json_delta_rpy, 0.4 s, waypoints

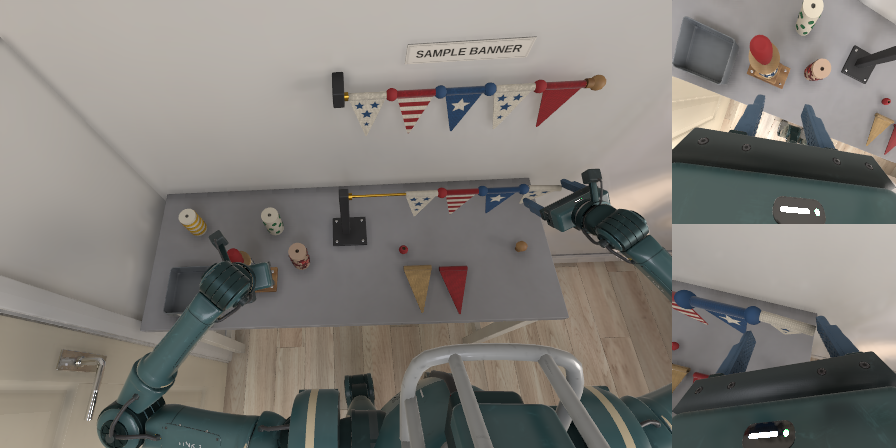R 550 -319 221, 74 14 -65, 37 -90 22, 85. L 365 363 243, 35 7 -94, 19 -98 0, 52. Base. Camera 136 146 990, 42 4 -91, -2 -100 -5

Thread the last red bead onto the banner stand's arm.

{"right": {"position": {"x": -52.0, "y": 43.3, "z": 4.8}, "rotation": {"roll": 0.3, "pitch": 1.1, "yaw": 0.2}}, "left": {"position": {"x": -0.2, "y": 0.0, "z": 0.1}}, "base": {"forward": -0.1, "left": -0.1, "turn_left": 0.0}}
